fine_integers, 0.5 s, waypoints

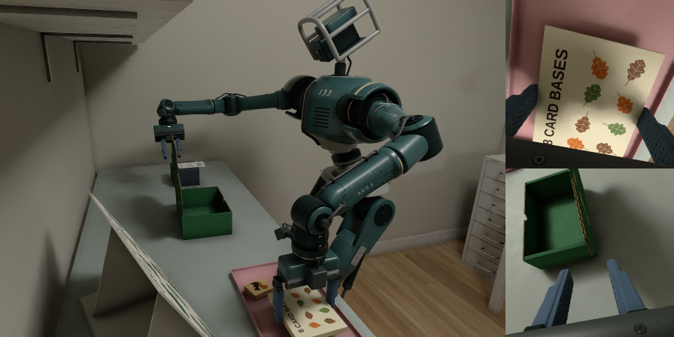R 588 -206 180, 3 70 -71, 99 -9 -4, 40. L 448 556 47, -1 -1 -100, -100 2 1, 107. Base. Camera 770 1066 532, -35 -89 -30, -93 36 2
58805,-20576,17987,-18579,-16649,-7184,3957,44849,55564,4670,21899,-22369,27,10673,0,0,0

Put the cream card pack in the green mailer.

58832,-20570,17956,-18583,-16648,-7178,3957,49911,38101,10460,21579,-22735,-54,10200,-4,1,2
